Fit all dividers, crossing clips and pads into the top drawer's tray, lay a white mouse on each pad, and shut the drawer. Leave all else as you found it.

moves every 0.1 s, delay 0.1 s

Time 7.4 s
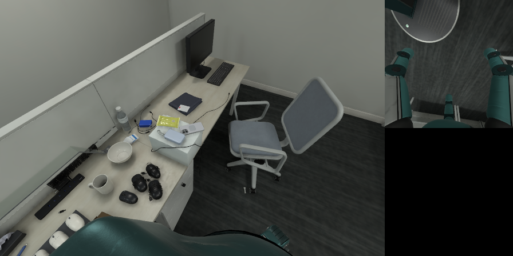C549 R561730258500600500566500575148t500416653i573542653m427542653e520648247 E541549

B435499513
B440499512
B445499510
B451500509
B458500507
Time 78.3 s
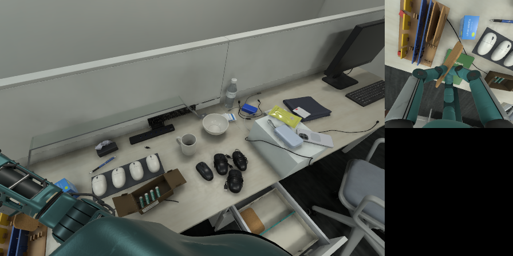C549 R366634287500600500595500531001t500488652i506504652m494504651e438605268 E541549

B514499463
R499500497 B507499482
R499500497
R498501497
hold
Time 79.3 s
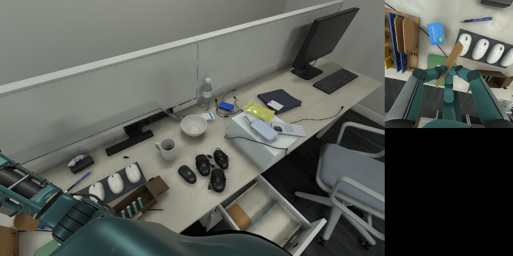C549 R366634286500600500595500531001t500488652i506504652m494504651e438605269 E541549

R504498513503494498500 B500500500
R510495528506488497500
R515491545509481496500
R519488557511476494500
R521486561511473494500
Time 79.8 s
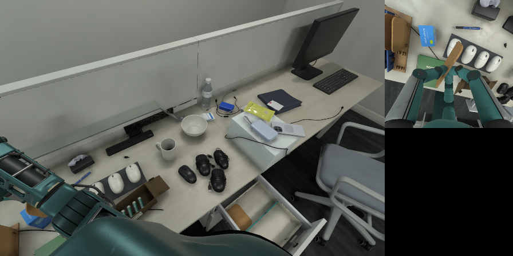C549 R370633298503600509588493547001t500488652i506504652m494504651e438600274 E541549

R522485560511473496500
R524485560511473497500
R525485560511473497500
R527486559511474496500
R529487558511475496500
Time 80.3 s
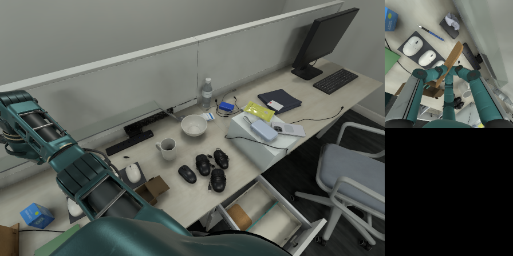C549 R382625331501595531554474580001t500488652i506504652m494503651e441585290 E541549

R531488557511476497500
R534489556511476497500
R538491553510476495500
R542493551509476495500
R545495548509476495500
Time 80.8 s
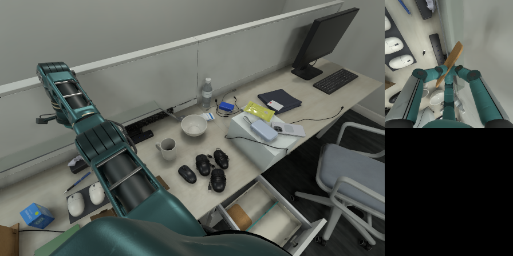C549 R399619363489588547512455588001t500488652i506504652m494503651e451574303 E541549

R549496545508476494500
R553498541507476493500
R555500537505476494500
R559504532504476494500
R561505527503476494500
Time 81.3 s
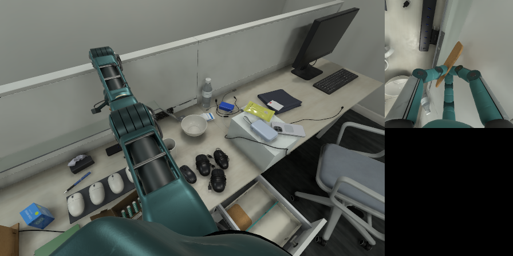C549 R426617386476583550469445578001t500488652i506504652m494503651e466570314 E541549

R563508521501475494500
R564508515500475495500
R565509508499475496500
R564509503499475497500
R564509498499474497500
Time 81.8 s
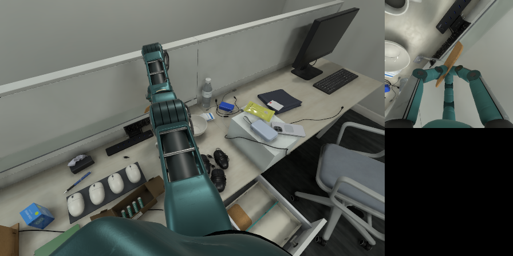C549 R460621397463585537433448553001t500488652i506504652m494503651e486574322 E541549

R564509493498474496500
R563508488498474494500
R562507483498473493500
R561506479498474491500
R561504477498475489500
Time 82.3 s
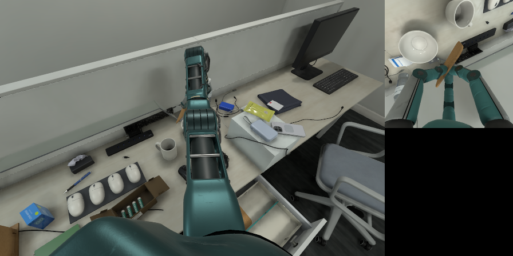C549 R498626390458590511410457512001t500488652i506504652m494503651e508586322 E541549

R559502475497477486500
R558501472495479484500
R556500469494482483500
R555498467493486482500m512492492
R553497463493489482500
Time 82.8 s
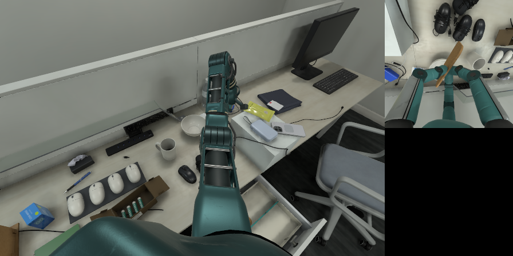C549 R528627377480598494404479481001t500488652i506504652m494503651e516596318 E541549

R551497460492492482500
R548499456492495483500
R545501454492497485500
R543506451492498487500t501512494m512492492
R541510450493499489500t501512494m512492492
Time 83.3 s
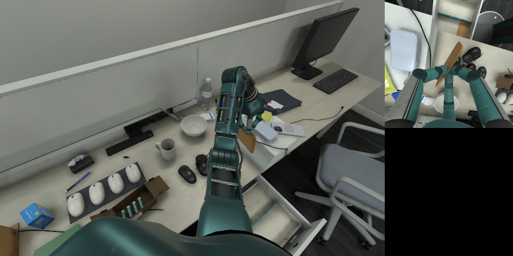C549 R556626354512597480405506469001t500488652i506504652m494503651e521611309 E541549

R539515450494499490500t501512494m512492492
R538520451495498491500t501512494m512492492
R539527455497496493500t501512494m512491492
R539534461499494494500t501512494m512491492
R538543470501490496500t501512494m512491492
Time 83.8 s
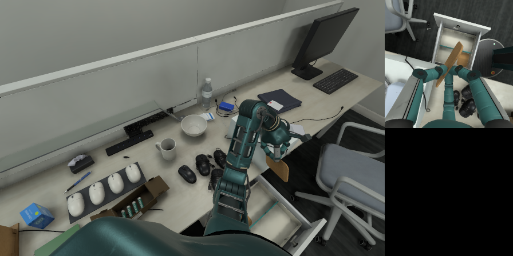C549 R579635328530592473409519464001t500488652i506504652m494504651e527629291 E541549

R535550481504487498500t501512494m512491492
R529556492508486500500t501512494m512491492
R523560502512486502500t501512494m512491492
R515562508517487504500t501512494m512491492
R507560510520489506500t501512494m512491492
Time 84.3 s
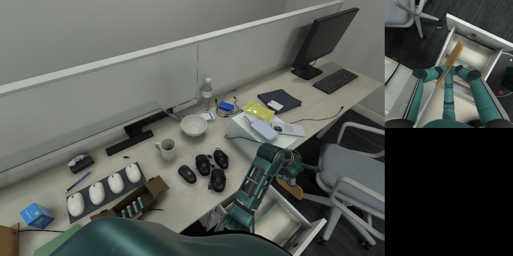C549 R597666320535593493420526446001t500488652i506504652m494504651e526643264 E541549

R501548509518493506500t501512494m512491492
R499532506514497505500t501512494m512491492
R499516504508498503500t501512494m512491492
R499506502t501512494m512491492
R500501501501500499500t501512494m512491492
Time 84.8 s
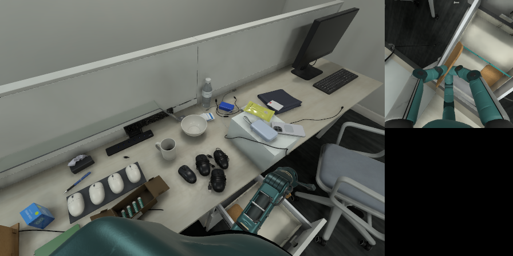C549 R598685324527595518422532446001t500488652i506504652m494504651e523646257 E541549

Rt501512494m512491492
Rt501512494m512491492
R500502500t501512494i488492491m512491492
R500514500t501512494m512491492
R499528501t501512494m512491492
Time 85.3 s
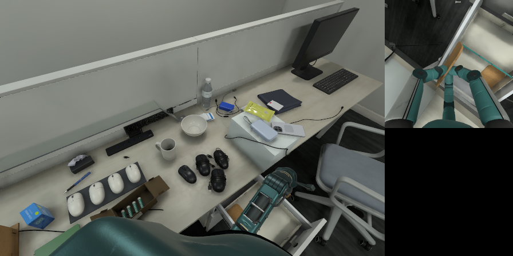C549 R598685324528594519423533446001t500488652i506504652m494504651e523646256 E541549

R498537502500499501500
R496539503
R496529504t501512494i488493492m512493492
R497517504t501512494
R498507503t501512494
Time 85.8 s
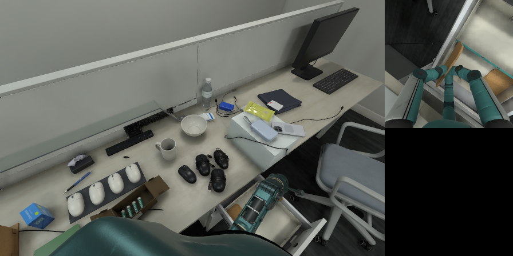C549 R596703325527595519423533445001t500488652i506503652m494504651e523646257 E541549

Rt501512494
hold
hold
R500504501
R500510502501500500500
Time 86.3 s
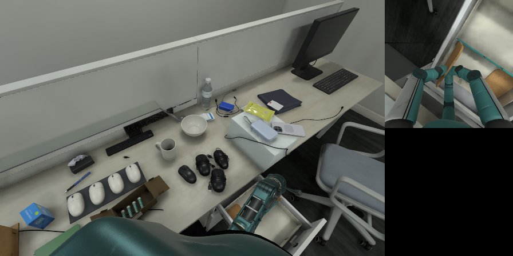C549 R596704326527594519423533446001t500488652i506504652m494504651e523646257 E541549

R501518504
R503524504501501501500
R504523504
R503519503500500500500t501509496i491495495m509495495
R502512502t500503498i497498498m503498498
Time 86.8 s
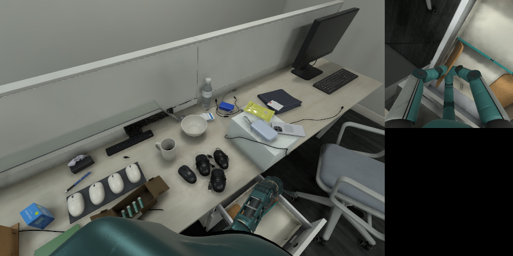C549 R597716328526595520422533446001t500488652i506504652m494504651e527644261 E541549

R501507501499500500500t500499500i501500500m499500500
R501503500499500501500t500499500i501501500m499501500
R501500501498500502500t500499500i502501500m498501500
R501499501497500503500t500498500m498501500
R500500501497500503500t500495500i507504500m494504500
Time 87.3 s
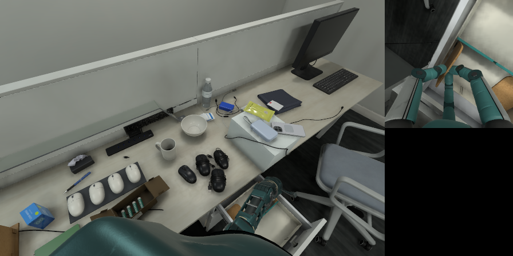C549 R598717329524595517422530446006t500485653i508505652m492505652e529643263 E541549

R497502498498500502500t500489499i512507500m488507500
R493503495t500485500i516509501m485509501
R490507493499500501500t500490500m488507501
R488510492
R488513491i503502500
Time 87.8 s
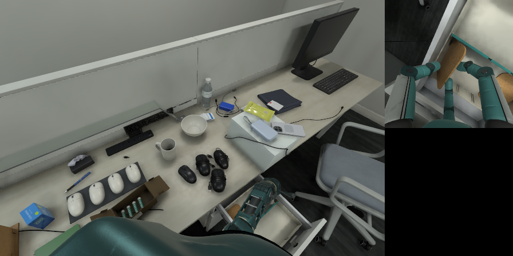C549 R595720326521597514421526445039t500470653i524514653m477513652e528643263 E541549

R488513492m498501500
R489515493
R491516494
R492517494
R492517495
